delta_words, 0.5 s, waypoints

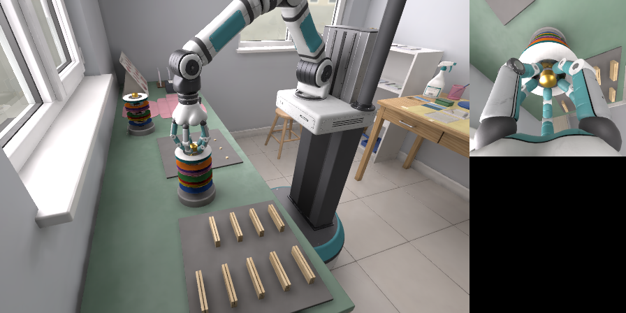R -131 392 675, 0 100 0, 48 0 -88, 38, tips 0 -27 147, 26 -9 147, 16 22 147, -16 22 146, -26 -9 146. Base. Camera 606, 1 54 84, 100 -2 0

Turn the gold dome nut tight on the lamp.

R up 1 ccw 44 open 1t500500500i500500500m500499499r500500500l500500500 B500500500
